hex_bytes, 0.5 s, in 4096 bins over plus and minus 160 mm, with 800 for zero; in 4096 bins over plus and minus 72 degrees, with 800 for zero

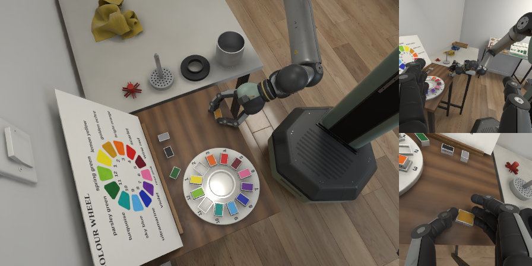R 57 721 353, -80 59 -14, -43 -39 82, 22, tips 0 -21 145, 23 18 147, 0 18 147, -23 20 147. L 384 421 10, -54 7 84, 83 -10 54, 126, tips 0 76 145, 23 -74 147, 0 -74 147, -23 -74 147. Camera 748, 0 93 37, 100 0 0

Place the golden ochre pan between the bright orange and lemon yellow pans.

A19799799883852797DD58008127FB8007F17F98007F17F98007E07F7800800800800800800000800800800800800800800800800800800800
